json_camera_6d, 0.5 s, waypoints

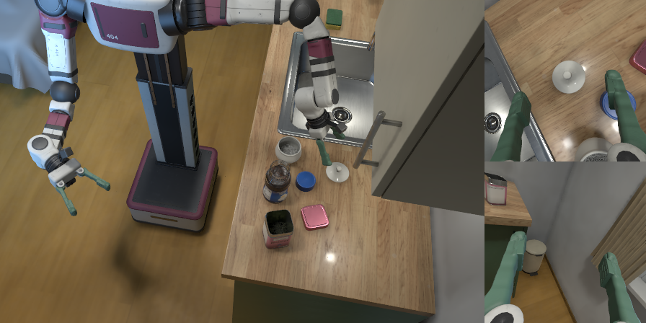R -421 101 1192, 73 65 -20, -65 57 -50, 98. L 288 -40 1364, 47 67 58, -47 74 -48, 100. Camera 2162, 3 -52 -85
{"right": {"position": [-0.421, 0.101, 1.192], "rotation": [0.214, -0.500, -0.839, -0.650, 0.568, -0.504], "gripper": 0.098}, "left": {"position": [0.288, -0.040, 1.364], "rotation": [0.750, 0.048, -0.660, -0.468, 0.744, -0.477], "gripper": 0.100}}

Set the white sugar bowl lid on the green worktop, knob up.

{"done": true}
